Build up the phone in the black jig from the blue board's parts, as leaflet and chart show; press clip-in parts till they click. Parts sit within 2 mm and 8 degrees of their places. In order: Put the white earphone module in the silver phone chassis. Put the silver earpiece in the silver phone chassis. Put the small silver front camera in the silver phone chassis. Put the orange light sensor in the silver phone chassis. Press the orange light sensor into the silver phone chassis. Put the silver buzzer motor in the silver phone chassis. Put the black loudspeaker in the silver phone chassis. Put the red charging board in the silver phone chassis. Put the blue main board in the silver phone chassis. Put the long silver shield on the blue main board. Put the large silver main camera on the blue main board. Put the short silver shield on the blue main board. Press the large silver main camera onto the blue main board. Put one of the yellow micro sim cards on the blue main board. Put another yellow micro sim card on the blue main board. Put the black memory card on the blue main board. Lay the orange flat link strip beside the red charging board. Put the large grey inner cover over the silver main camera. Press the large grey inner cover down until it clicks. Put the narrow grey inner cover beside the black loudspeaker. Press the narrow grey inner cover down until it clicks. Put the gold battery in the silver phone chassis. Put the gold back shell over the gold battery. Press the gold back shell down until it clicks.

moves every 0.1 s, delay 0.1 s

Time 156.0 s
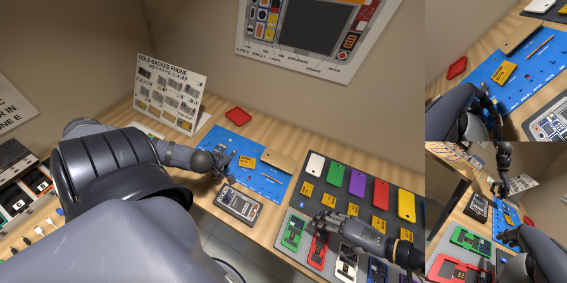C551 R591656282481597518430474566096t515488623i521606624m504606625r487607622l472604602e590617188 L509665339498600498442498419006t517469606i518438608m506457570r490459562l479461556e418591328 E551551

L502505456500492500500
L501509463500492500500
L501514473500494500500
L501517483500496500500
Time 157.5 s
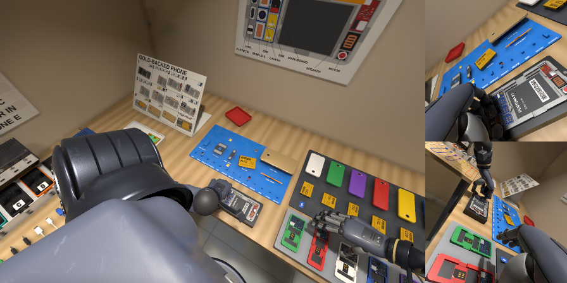C551 R591656282481597518430474566096t515488623i521606624m504606625r487607622l472604602e590617188 L510673318499600499455499411006t517469606i518438608m506457570r490459562l479461556e420610307 E551551

hold
hold
L500500500
hold
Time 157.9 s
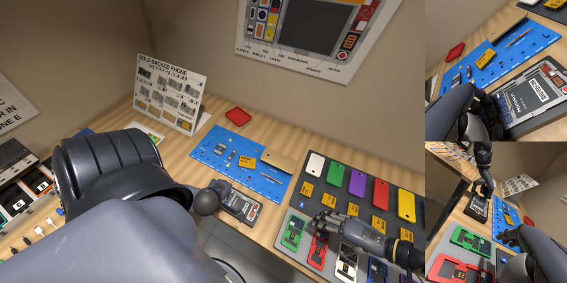C551 R591656282481597518430474566096t515488623i521606624m504606625r487607622l472604602e590617188 L510674318499600499455499411006t517469606i518438608m506457570r490459562l479461556e420610307 E551551

hold
hold
Lt500499500i500502499
Lt500500499i500501500
Lt500502500i500498500
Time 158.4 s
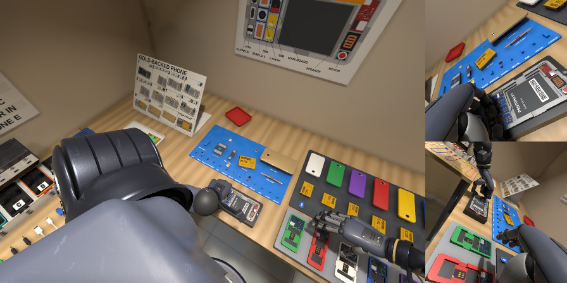C551 R591656282481597518430474566096t515488623i521606624m504606625r487607622l472604602e590617188 L510674318499600499455499411006t517469606i518438608m506457570r490459562l479461556e420610307 E551551

Lt500503500i500497500
Li500496500
Lm500500501r500500501l500500501
L500499500
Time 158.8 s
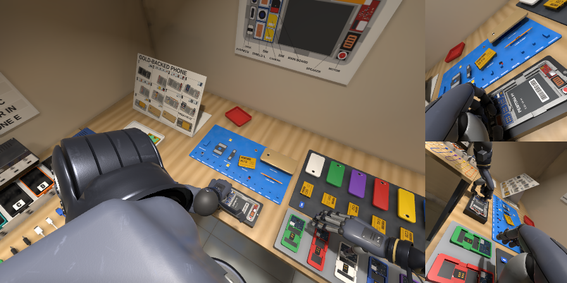C551 R591656282481597518430474566096t515488623i521606624m504606625r487607622l472604602e589617188 L510674318499600499455499411010t517471606i518435608m506457570r490459562l479461556e420610307 E551551

L500498500
L500495500m500500501r500500501l500500501
L500492500m500500502r500500502l500500502
L500493500i500500499m500500503
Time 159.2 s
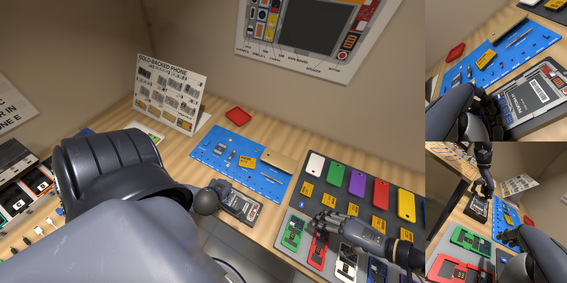C551 R591656282481597518430474566096t515488623i521606624m504606625r487607622l472604602e589617188 L510673318499600499455499411011t517472606i518434608m506457571r490459563l478461557e420610307 E551551

L500496500r500500502
Ll501500501
Lm500500501r500501501
Lr500501501
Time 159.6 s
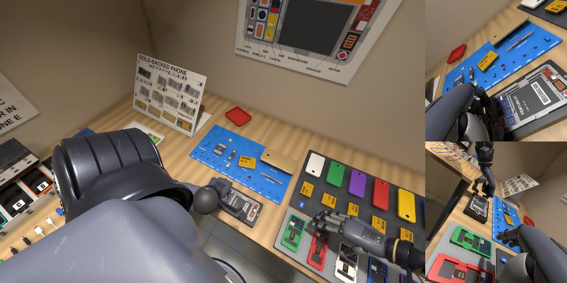C551 R591656282481597518430474566096t515488623i521606624m504606625r487607622l472604602e589617188 L510671318499600499455499411011t517472606i518434607m506457574r490459565l479461559e420609308 E551551

L499497501t500499500i500501500
L499491502t501494498i501506498m500500498r500500499l500500499
L498488506499504501500t500498500i500501500m500499500r499500500l500501500
L497490511496511502500t501493498i501506498m500500499r500500498l500500499
L496493516494516502500t500500501i500500501m500500501r500500501l500500501
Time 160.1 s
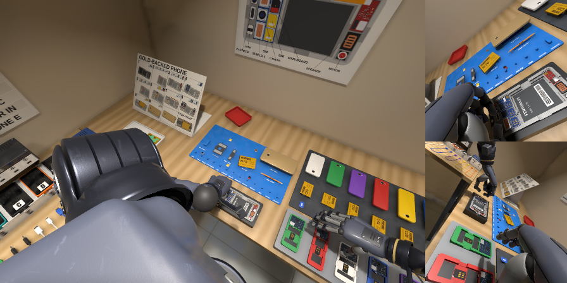C551 R591656282481597518430474566096t515488623i521606624m504606625r487607622l472604602e589617188 L510668320499600499453498412006t518468605i518438607m506457573r490460565l479461559e419607310 E551551

L495495519493517502500t500498499i500504499m499500500r500499500l500499500e495460540
L493497522494518503500t499503501i499498501m500500501r500500501l500500501e498457540
L493498524495518503500
L492498525495518503500
